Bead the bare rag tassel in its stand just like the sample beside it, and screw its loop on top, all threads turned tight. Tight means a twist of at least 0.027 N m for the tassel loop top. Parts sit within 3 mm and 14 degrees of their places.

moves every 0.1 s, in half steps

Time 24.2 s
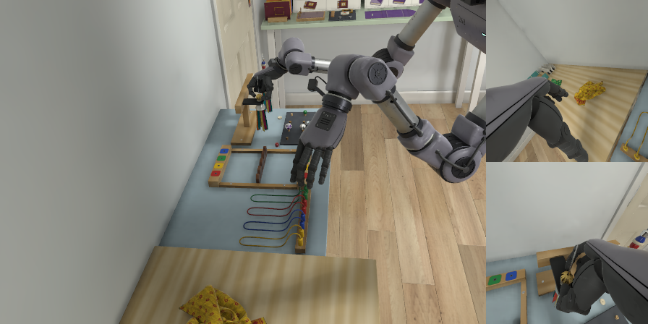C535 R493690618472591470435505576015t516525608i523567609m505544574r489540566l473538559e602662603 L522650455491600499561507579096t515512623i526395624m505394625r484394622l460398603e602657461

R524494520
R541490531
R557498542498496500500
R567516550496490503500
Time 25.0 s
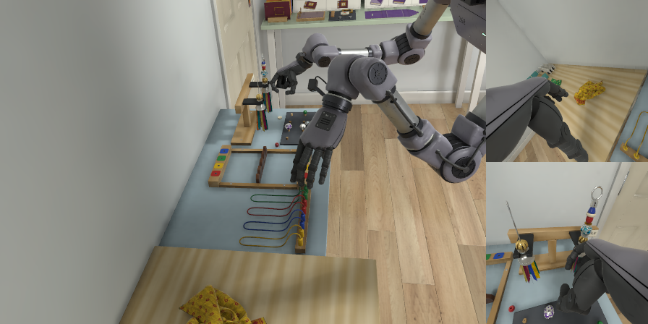C535 R517697635473588461426507567015t516525608i523568609m505544574r489540566l473538559e630660633 L522650455491600499561506579096t515512623i526395624m505394625r484394622l460398603e602657461

R580548556489480504500
R580548556491480504500
R580548554491482504500
R582550554489482504500
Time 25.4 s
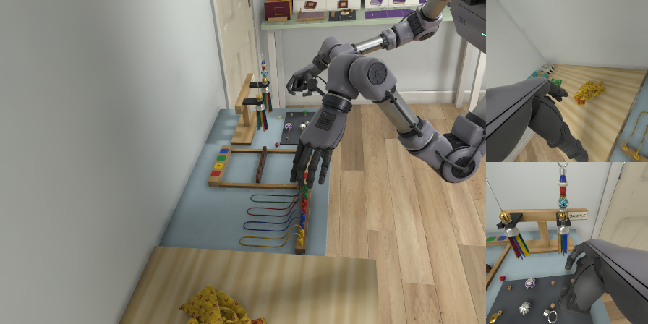C535 R534707646477584451417509555015t516525608i523568609m505544574r489540566l473538559e646646651 L522650455491600499561506579096t515512623i526395624m505394625r484394622l460398603e602657461

R577546552488482502500
R566538546492484502500
R559536542492486502500
R556536538492488502500
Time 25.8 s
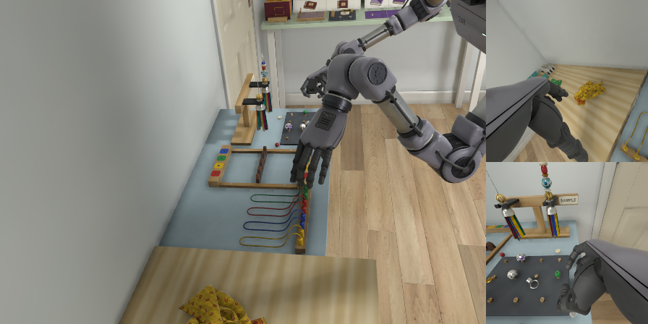C535 R549716656482580443411511544015t516525608i523568609m505544574r489540566l473538559e649633660 L522650455491600499561506579096t515512623i526395624m505394625r484394622l460398603e602657461

R552532537492488500500
R547528532494488499500
R535520522494490501500
R523512512496494501500
